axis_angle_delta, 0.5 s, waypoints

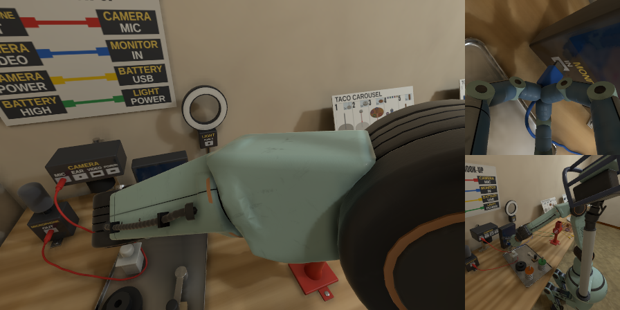R 499 263 51, 64 -7 -77, 24 -93 28, 1, tips 0 -9 133, 5 3 131, -8 6 133. Base. Camera 106 182 487, 78 -26 -56, -32 -95 0

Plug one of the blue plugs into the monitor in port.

position: 0.7 -0.4 -1.2; gripper: 0.1; thumb: 0.0 0.7 -0.5; index: -0.6 -0.4 -0.5; middle: 0.8 -0.7 -0.7
base: 0.0 0.0 0.0
